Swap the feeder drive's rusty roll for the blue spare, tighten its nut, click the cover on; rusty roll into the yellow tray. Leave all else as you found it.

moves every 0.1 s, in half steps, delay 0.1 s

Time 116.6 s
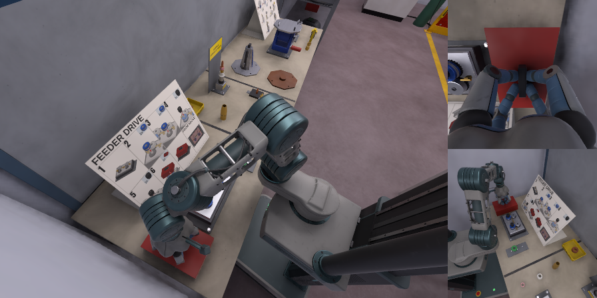C555 R475668282500600500406500467021t500480656i520500656m500520656r480500656e530574320

R500442500500502500500
R500414500500510500500
R501400503500520500500
R503402505500530500500
R506418513501536498500
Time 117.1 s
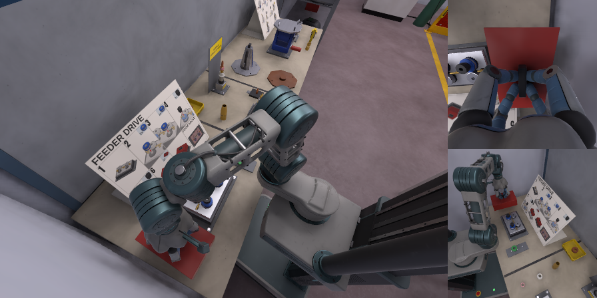C555 R476650282499600500403499477021t500480656i520500656m500520656r480500656e534571322

R510440520501536498500
R514460530500536500500e517496525
R516476535500538500500
R521486540500538500500
R521492540500536500500
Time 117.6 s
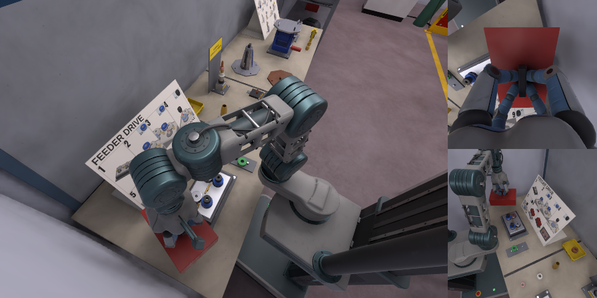C555 R479638289500600500401500510021t500480656i520500656m500520656r480500656e539569327

R522496543500536500500
R521498545501538498500
R522498543501538498500
R522498543500536500500
R521498545500536500500
